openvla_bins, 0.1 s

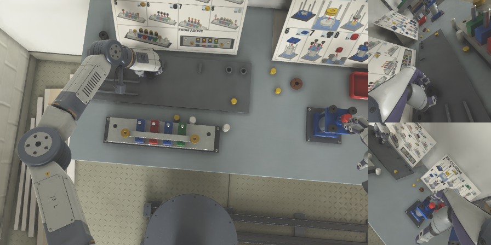R 455 61 852, -1 16 99, -22 -96 15, 96, tips 15 -12 123, 21 106 124, 4 106 125, -13 107 122, -28 104 102. L -114 -167 1082, -2 16 99, -99 16 -5, 13, tips 15 -26 124, 16 -64 125, 7 -44 69, -10 -40 61, -21 -40 54. Camera 1078, 1 -16 -99

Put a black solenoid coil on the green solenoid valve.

128 128 128 128 128 128 255 128 128 128 128 128 128 128 128 128 128 128 128 128 128 128 128 127 124 128 128 128 0 128 128 128 128 128 128 128 128 128 128 128 128 128 128 127
